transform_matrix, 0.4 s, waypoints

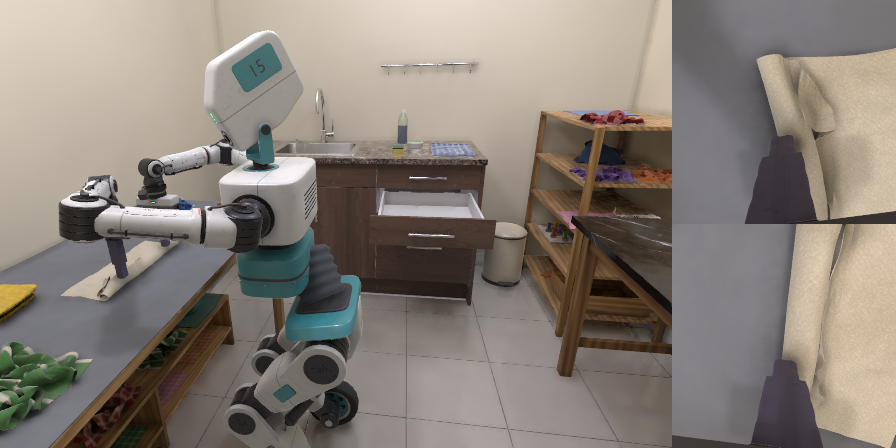R 475 -122 821, 0 0 -100, 100 -3 0, 0. L 479 109 822, 0 0 -100, 100 -4 0, 0. Base. Camera -286 1062 1351, 13 -93 -35, -99 -13 -2
right matrix: 0.034 0.999 -0.004 0.475 0.999 -0.034 0.002 -0.122 0.002 -0.004 -1.000 0.821; gripper: 0.000
left matrix: 0.039 0.999 -0.003 0.479 0.999 -0.039 -0.001 0.109 -0.001 -0.003 -1.000 0.822; gripper: 0.000
base: 0.000 0.000 0.000

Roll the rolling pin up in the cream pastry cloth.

right matrix: 0.034 0.999 -0.002 0.487 0.999 -0.034 0.002 -0.122 0.002 -0.002 -1.000 0.822
left matrix: 0.038 0.999 -0.002 0.490 0.999 -0.038 -0.001 0.109 -0.001 -0.002 -1.000 0.823
base: 0.000 0.000 0.001
